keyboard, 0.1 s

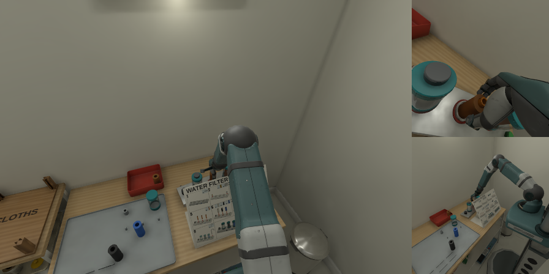R 40 830 694, 1 100 -5, -12 5 99, 50, tips 15 14 124, 21 79 125, 4 79 125. Base. Camera 940, 0 62 78, 100 0 0

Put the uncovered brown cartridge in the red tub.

> x20 thumb 0 6 0 index 0 -6 0 middle 0 -6 0
